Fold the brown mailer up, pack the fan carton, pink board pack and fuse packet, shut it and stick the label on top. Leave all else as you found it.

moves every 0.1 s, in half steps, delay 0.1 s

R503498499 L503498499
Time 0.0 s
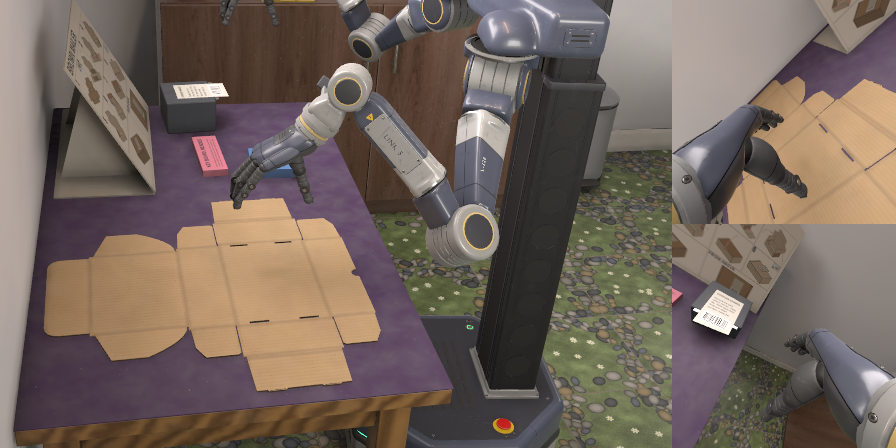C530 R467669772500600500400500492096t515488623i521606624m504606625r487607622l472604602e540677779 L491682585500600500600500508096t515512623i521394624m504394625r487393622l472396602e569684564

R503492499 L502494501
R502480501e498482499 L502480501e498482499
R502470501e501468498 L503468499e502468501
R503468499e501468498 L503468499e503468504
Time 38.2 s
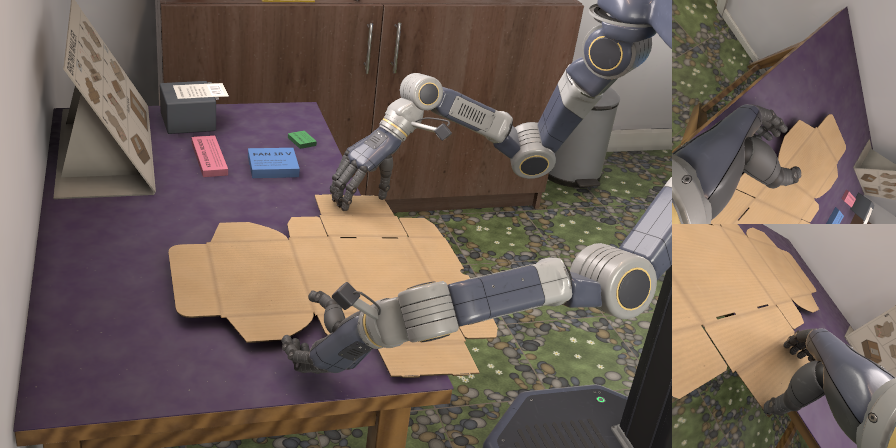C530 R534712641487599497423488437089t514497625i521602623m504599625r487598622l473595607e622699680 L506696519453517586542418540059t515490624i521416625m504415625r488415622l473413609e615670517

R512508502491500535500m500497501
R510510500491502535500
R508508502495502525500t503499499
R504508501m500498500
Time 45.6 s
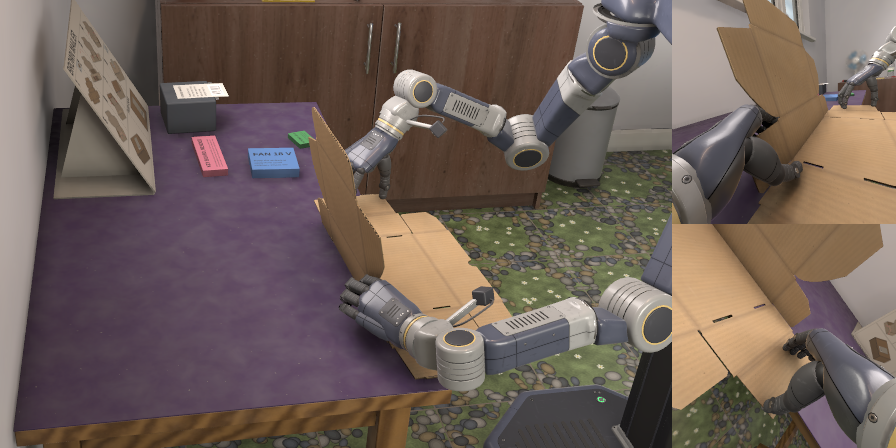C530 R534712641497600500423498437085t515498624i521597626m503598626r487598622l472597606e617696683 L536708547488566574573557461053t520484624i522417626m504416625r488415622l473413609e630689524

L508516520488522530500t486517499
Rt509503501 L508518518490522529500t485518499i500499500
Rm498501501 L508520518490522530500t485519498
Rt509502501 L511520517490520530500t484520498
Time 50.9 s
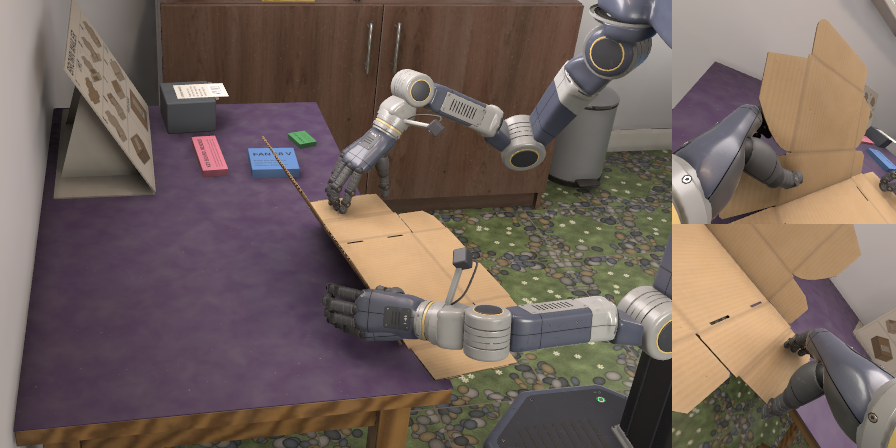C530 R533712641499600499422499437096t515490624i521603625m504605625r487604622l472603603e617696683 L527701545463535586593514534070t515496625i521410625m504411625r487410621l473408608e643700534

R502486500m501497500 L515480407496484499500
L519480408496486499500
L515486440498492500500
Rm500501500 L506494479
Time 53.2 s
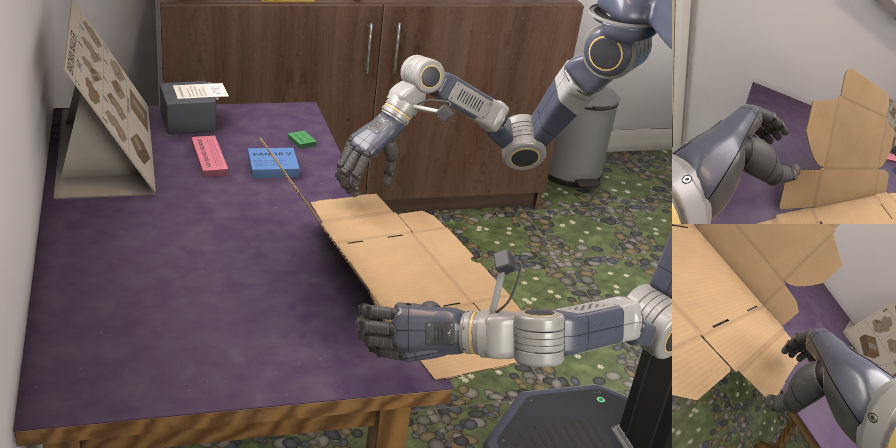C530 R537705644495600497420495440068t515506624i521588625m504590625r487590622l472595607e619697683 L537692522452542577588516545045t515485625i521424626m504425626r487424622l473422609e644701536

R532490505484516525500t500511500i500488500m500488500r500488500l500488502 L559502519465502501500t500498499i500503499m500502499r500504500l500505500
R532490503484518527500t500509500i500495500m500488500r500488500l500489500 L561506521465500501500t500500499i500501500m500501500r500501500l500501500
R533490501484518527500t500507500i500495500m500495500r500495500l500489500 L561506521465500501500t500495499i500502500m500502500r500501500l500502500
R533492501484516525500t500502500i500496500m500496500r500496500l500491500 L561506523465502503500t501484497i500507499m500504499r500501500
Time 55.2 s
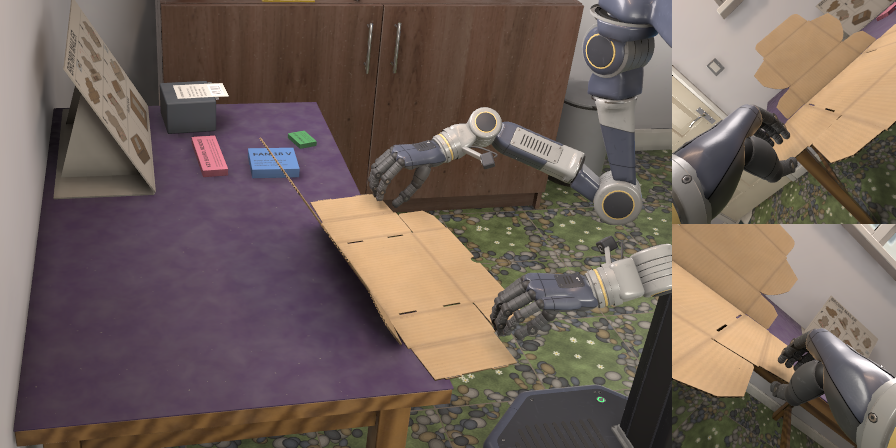C530 R546712644453587482420450468031t515524625i521569626m504570626r487570622l472572610e660705645 L587709537450587498586550503030t515476624i521431625m504431625r488430621l472428609e698697576

hold
hold
hold
R502500498 L493498496
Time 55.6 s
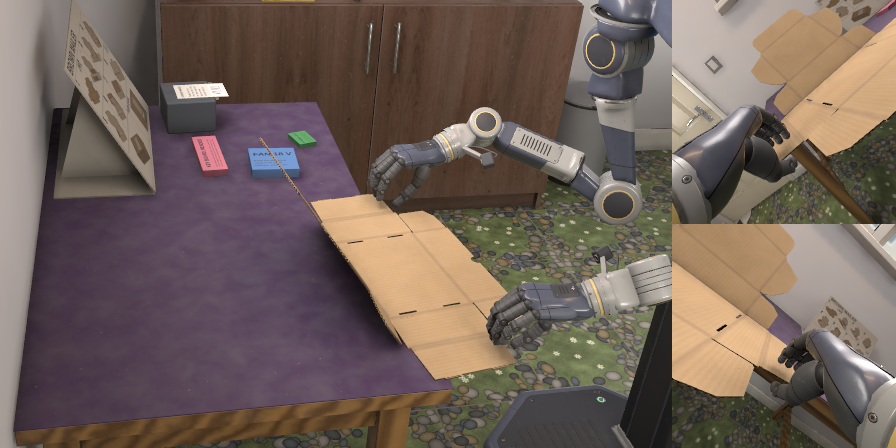C530 R546712644453587482420450468031t515524625i521569626m504570626r487570622l472572610e660705645 L587712537450586498586550503030t515476624i521431625m504431625r488430621l472428609e698697576

R503500496 L482498490
R503498495 L476498487
R503498495 L476498489
R505498497 L478498489
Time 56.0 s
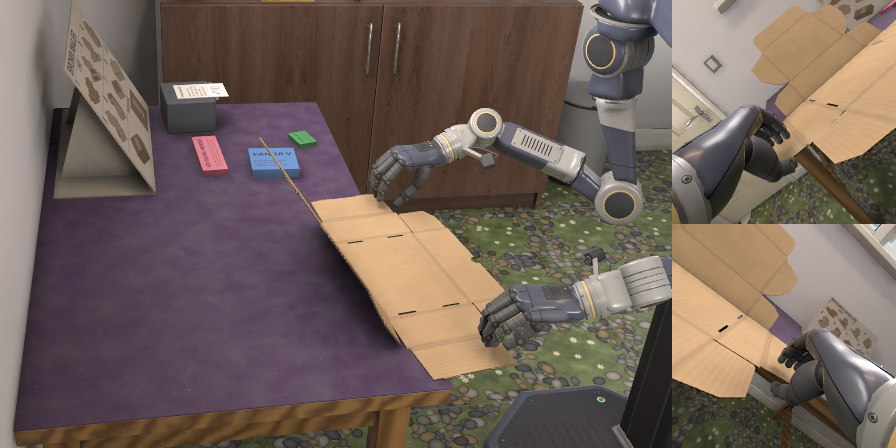C530 R546712643453587482420450468031t515524625i521569626m504570626r487570622l472572610e660705644 L582711535450586498586550503030t515476624i521431625m504431625r488430621l472428609e694700574

R505498497 L478500489
R503498496 L478500489
R503498496 L476500487
R503498496e500498490 L476498487
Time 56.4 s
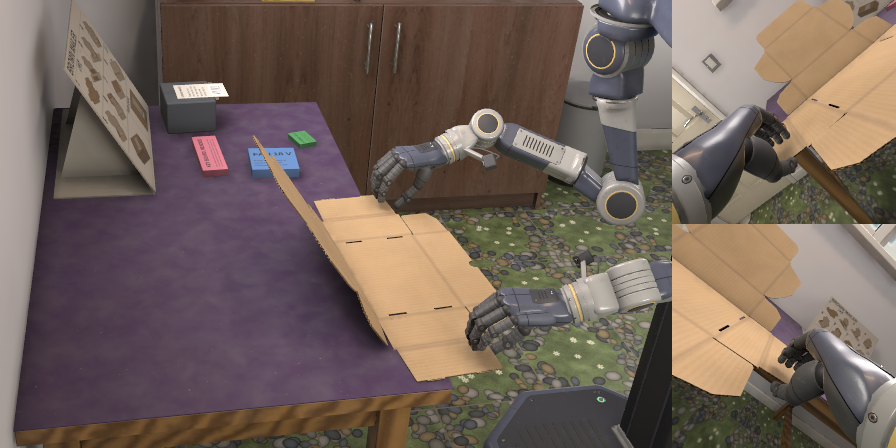C530 R547712642453587482420450468031t515524625i521569626m504570626r487570622l472572610e661705644 L577712532450587498587550503030t515476624i521431625m504431625r488430621l472428609e689703570

R505500497 L478498489
R505500497 L478498489
R505496497 L482496490
R512478501 L499478496
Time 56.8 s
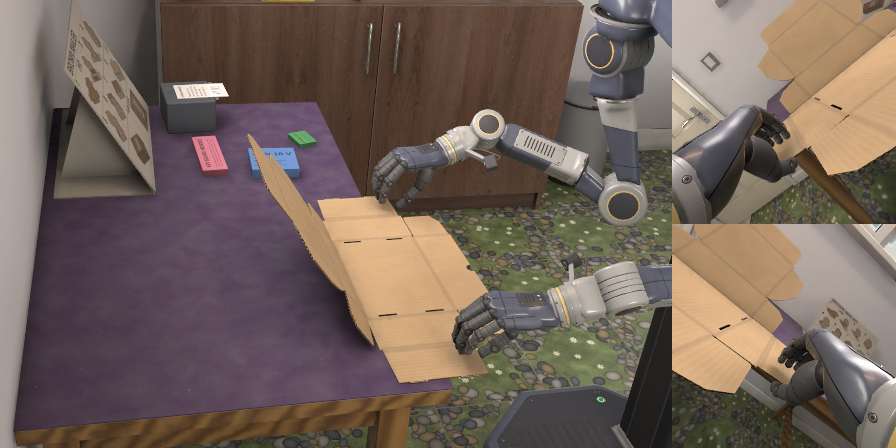C530 R547712641453586482420450468031t515524625i521569626m504570626r487570622l472572610e661704642 L572711529450587498586550503030t515476624i521431625m504431625r488430621l472428609e684705565

R522458503 L516458503
R518440504 L516438503500500500500
R506434501 L508434502
R500458500 L500456500
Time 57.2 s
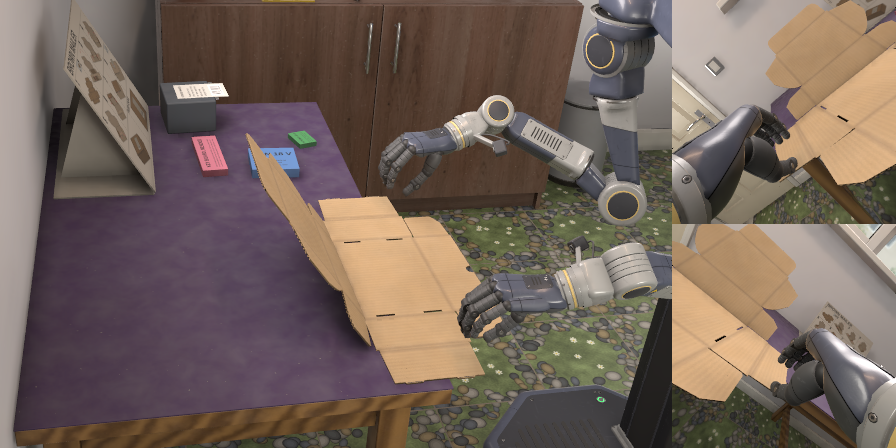C530 R550702641453586482420450468031t515524625i521569626m504570626r487570622l472572610e661704642 L573701529450586498586550503030t515476624i521431625m504431625r488430621l472428609e681705564

R500486500
L502498500
hold
hold
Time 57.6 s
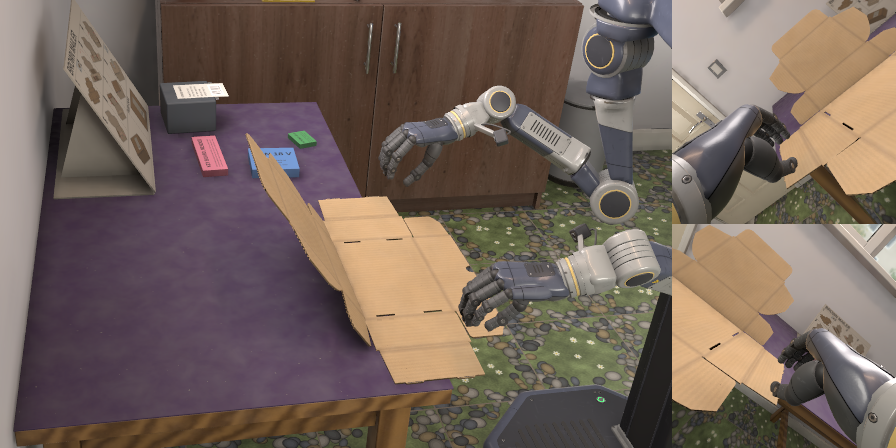C530 R550698641453587482420450468031t515524625i521569626m504570626r487570622l472572610e658706646 L573698530450587498587550503030t515476624i521431625m504431625r488430621l472428609e679706561

hold
R486506497506492489500t500499500i500501500m500501500r500501500l500501500 L494494499502516502500t500509500i500491500m500491500r500491500l500491500
R470512496513484476500 L488488498503530507500t500515500i500485500m500485500r500488500l501487500
R462516496516482473500 L484484497504536509500m500487500r500488500
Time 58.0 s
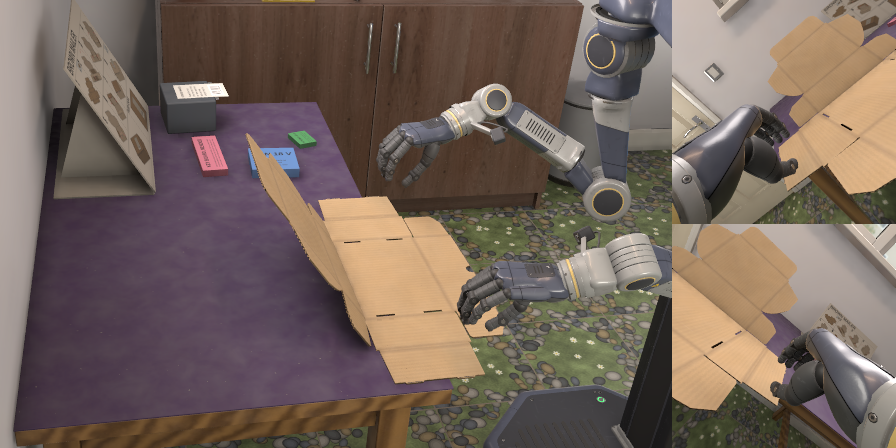C530 R548699641459590483418456463032t515524625i521570626m504570626r487570622l472572610e655706651 L572697529449586503586551496040t515481624i521425625m504426625r487425622l472423610e677706560

R464518495516484473500 L486484499504536509500r500493500
R467516493516484473500 L489484496504536509500l499497500
R467514493516484473500e401460581 L489484496505536507500
R467514491516482473500 L487484495505534507500
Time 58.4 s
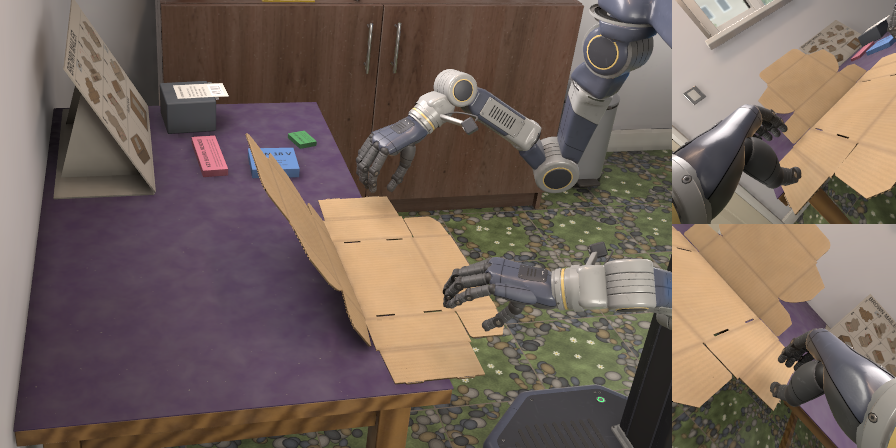C530 R541704640481598491417479448032t515523625i521570626m504571626r487571622l472573610e634704675 L569694529447582520578557475060t515491624i521416625m504416625r487416622l473414609e667707553

R468514487514482474500 L484484497502534509500
R477510475510480482500 L484484497502536509500
R486506460506476489500 L486484497505536507500
R497504444503474496500 L488486498505536507500
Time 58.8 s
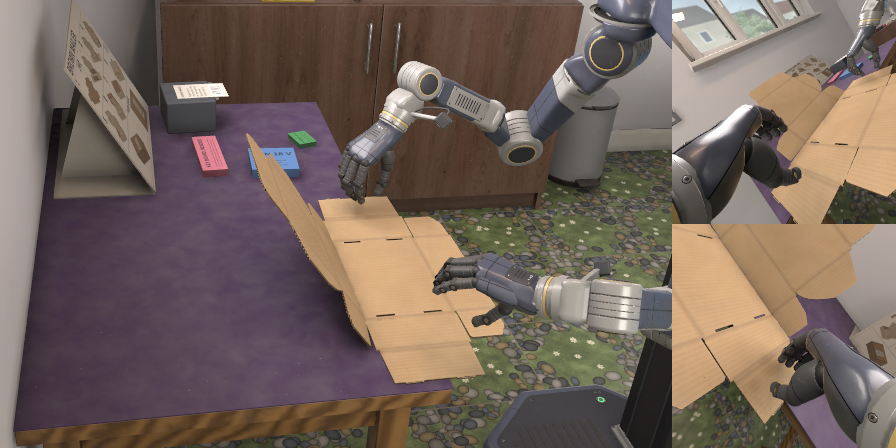C530 R535707636499600499424499435032t515523625i521570626m504571626r487571622l472573610e615694685 L565691529449579536566562457060t515491624i521416625m504416625r487415622l472413609e656705543

R501502435502472500500 L490488500504534509500
R504502431500470502500 L499494514503524507500
R507502430500472500500 L513504533501514504500
R506500432500472500500 L531518556502498502500
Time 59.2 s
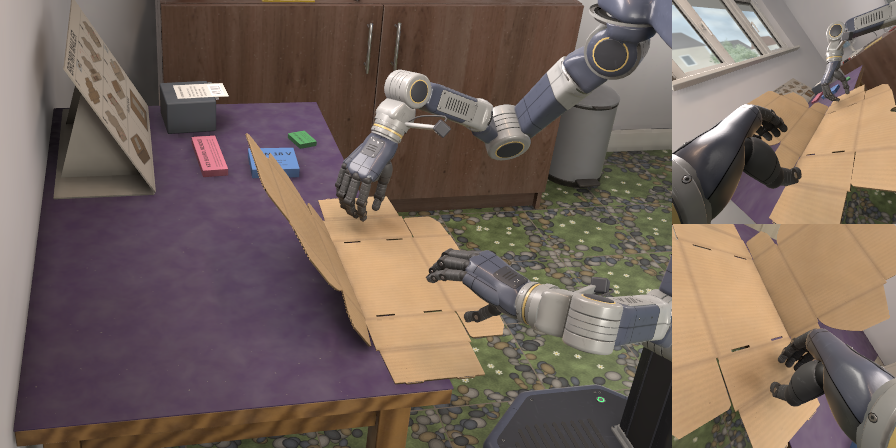C530 R535708622500600500439500420032t515523625i521570626m504571626r487571622l472573610e607691682 L564689532454575548552566446060t515491624i521416625m504416625r487415622l472413609e649702535

R504500431498470502500 L546528573502484502500
R504500431498470502500e463478480 L556534583500476500500
R506500432500472500500 L557536588500476500500
R504502431500472500500 L557536588500476500500
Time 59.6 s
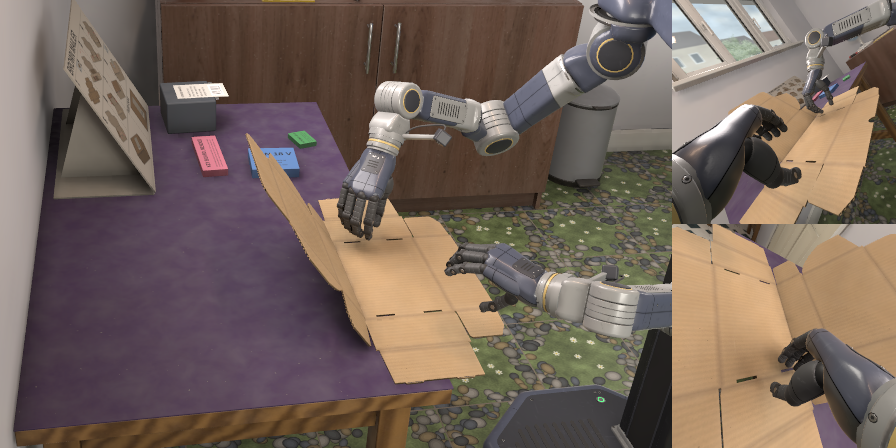C530 R536708607500600500459500409032t515523625i521570626m504571626r487571622l472573610e599687678 L574695547448574542557567453060t515491624i521416625m504416625r487415622l472413609e664707550

R504502433500474502500 L556536585500478500500
R504500460500484502500 L548540582500478500500
R503498486 L535546575500480500500e599450574
R502498500498500500500 L517554567500488500500
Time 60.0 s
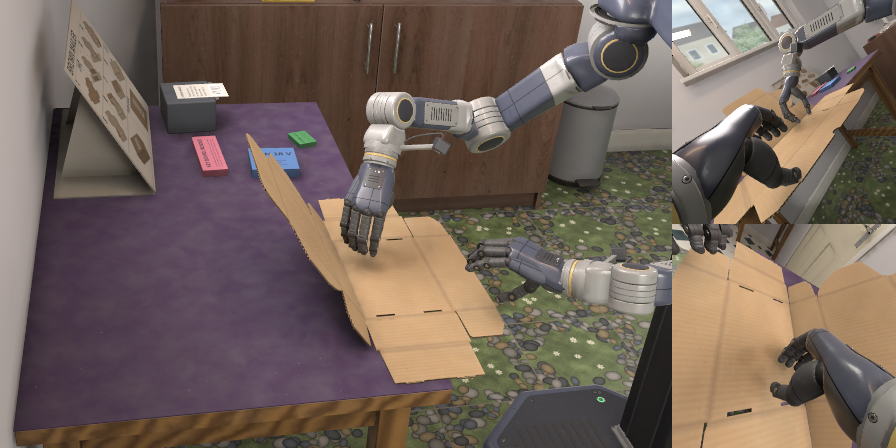C530 R536709595500600501473501404033t515523625i521570626m504571626r487571622l472573610e593682672 L584704565442575533565567463060t515491624i521416625m504416625r487415622l472413609e691702571

L499556555
L493538531
hold
hold
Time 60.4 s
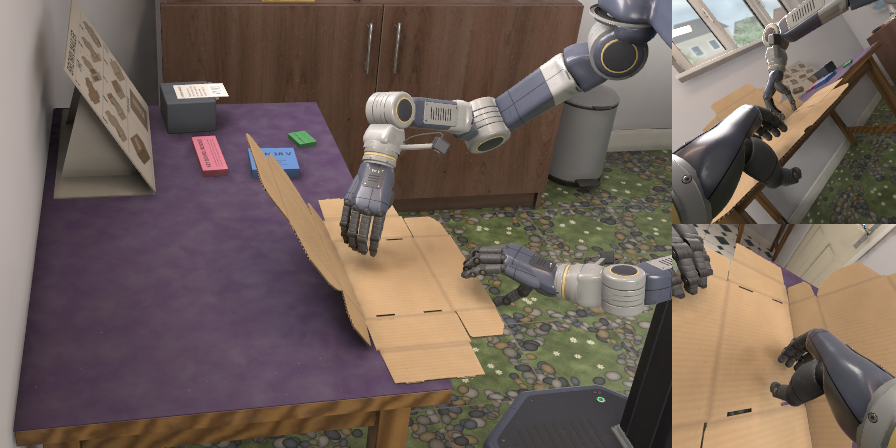C530 R536709596500600500473500404033t515523625i521570626m504571626r487571622l472573610e593682671 L584713574441574531566567466060t515491624i521416625m504416625r487415622l472413609e700696577

hold
hold
L502500500
R502508500 L492498498
R502522500 L473494492
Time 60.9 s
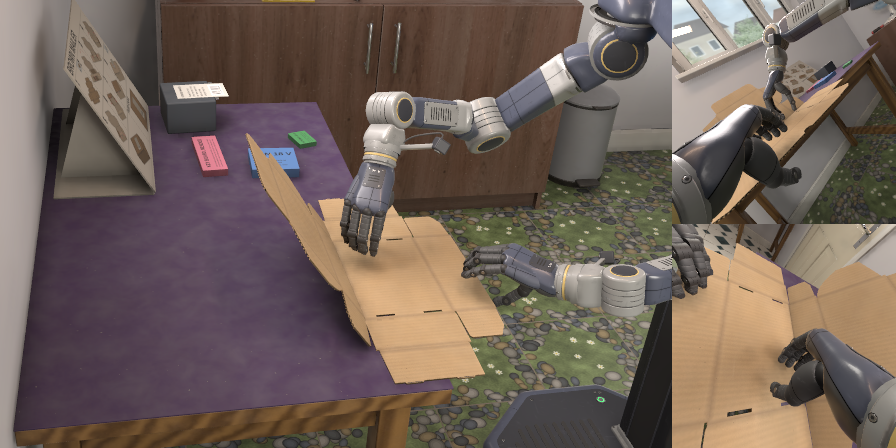C530 R536708596500600500473500404033t515523625i521570626m504571626r487571622l472573610e593683672 L584713574441574531566567465060t515491624i521416625m504416625r487415622l472413609e700696577

R500530500 L463484490
R500534500 L469470493498500498500
R502532500t500501500 L475456495499500496500
Ri500501500 L477446495497500493500
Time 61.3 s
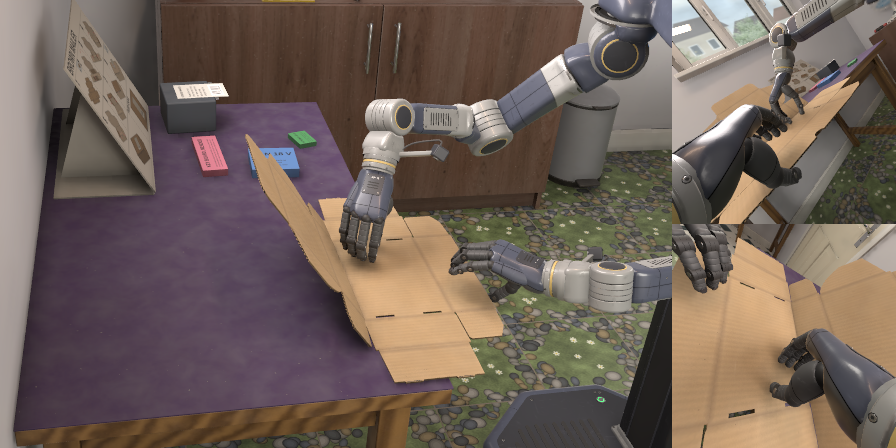C530 R536712595500600499473499404033t516522624i521569626m504571626r487571622l472573610e594684671 L578710573441575531566566465061t516492624i521416625m504416625r487415622l472413609e694700572

R502534500 L468444495495500493500t498495500
Ri501501500 L460444494495500493500t498492501
Rt499502500 L451452492496500491500t498491501
Ri501501500 L441464490496500491500t498489501
